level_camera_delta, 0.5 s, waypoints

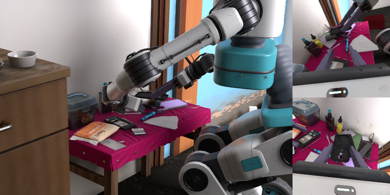R 55 626 1898, -77 58 26, 32 0 95, 68. L -33 632 1746, 28 46 84, 92 14 -38, 60. Base. Camera 706, 1 32 95, 100 -2 0

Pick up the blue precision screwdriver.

R500500500500500500490 L501500493471522498500 B500500500
